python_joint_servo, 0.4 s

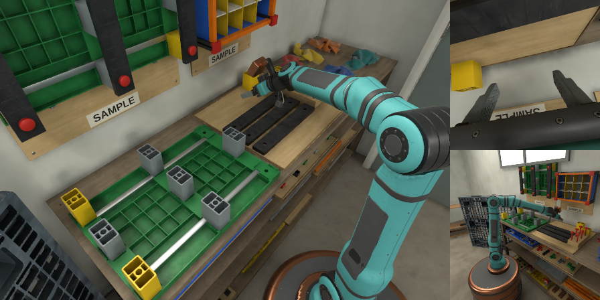R joints 28 3 108 53 34 -70, 772 -262 138, 79 9 -61, -11 99 0, 86. Camera 88 510 788, 53 -48 -70, -67 -74 1
arm.servo_j([0.485, 0.050, 1.886, 0.925, 0.592, -1.225])
arm.gripper.move(0.086)

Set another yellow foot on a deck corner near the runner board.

arm.servo_j([0.598, 0.240, 1.657, 0.910, 0.694, -1.265])
